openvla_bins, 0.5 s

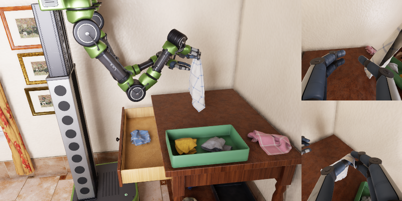R 274 -256 1332, 82 23 53, 56 -12 -82, 0, tips 0 -4 145, 12 6 148, -12 0 146. L 257 -223 1566, 91 33 -26, -36 32 -88, 32, tips 0 25 146, 12 -24 147, -12 -24 146. Base. Camera 1542, -5 -90 -43

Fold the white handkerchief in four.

131 122 125 128 128 128 0 128 128 128 128 128 128 128 128 128 97 168 115 128 164 107 64 128 128 128 128 128 128 128 128 128 128 128 128
